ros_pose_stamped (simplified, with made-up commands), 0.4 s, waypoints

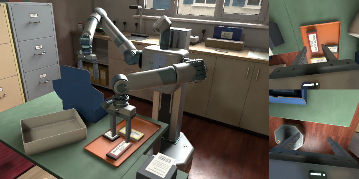R 347 -441 870, 0 0 -100, 0 -100 0, 128. L 731 126 816, -1 0 -100, -2 -100 0, 68. Base. Camera 1378 597 1401, -78 -49 -40, -54 84 3
right_pose: {position: {x: 0.3468, y: -0.4407, z: 0.8700}, orientation: {x: -1.000, y: 0.000, z: 0.001, w: 0.001}}
right_gripper: {position: 0.1280}
left_pose: {position: {x: 0.7310, y: 0.1260, z: 0.8158}, orientation: {x: -1.000, y: 0.009, z: 0.004, w: 0.001}}
left_gripper: {position: 0.0680}
base: {forward: 0.0000, left: 0.0000, turn_left: 0.000}

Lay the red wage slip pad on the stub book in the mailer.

right_pose: {position: {x: 0.3467, y: -0.4405, z: 0.8702}, orientation: {x: -1.000, y: 0.000, z: 0.001, w: 0.001}}
left_pose: {position: {x: 0.7339, y: 0.1287, z: 0.7609}, orientation: {x: -1.000, y: 0.003, z: 0.002, w: 0.001}}
base: {forward: 0.0000, left: -0.0001, turn_left: 0.000}
